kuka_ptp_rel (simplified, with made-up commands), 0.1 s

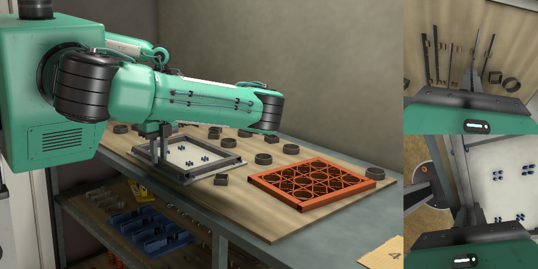R joints 76 6 -95 109 -105 88 7, 387 95 901, -1 0 -100, 99 13 -1, 20. L joints 91 66 -103 100 -92 78 -49, 568 426 934, 0 0 -100, -99 -13 0, 4. Torso joints 664. Base. Camera -190 -1064 1422, 50 80 -33, 85 -53 1

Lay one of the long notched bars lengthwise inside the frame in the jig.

R: PTP_REL {A1 -0.04, A2 0.02, A3 -0.02, A4 -0.02, A5 0.01, A6 -0.02, A7 -0.05}
R: GRIP(36.0)
L: GRIP(0.0)
